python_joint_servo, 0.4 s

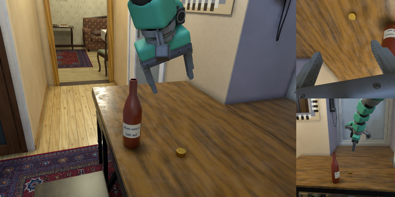R joints 13 10 8 23 -24 10 -43, 641 -219 288, 43 -16 -89, -52 76 -39, 84. Torso joints 438. Camera 179 -355 447, 84 36 -40, 41 -91 6
arm.servo_j([0.220, 0.173, 0.135, 0.410, -0.425, 0.172, -0.744])
arm.gripper.move(0.084)
torso.move(0.438)

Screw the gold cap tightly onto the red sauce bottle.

arm.servo_j([0.067, 0.264, 0.249, 0.328, -0.487, 0.203, -1.107])
arm.gripper.move(0.077)
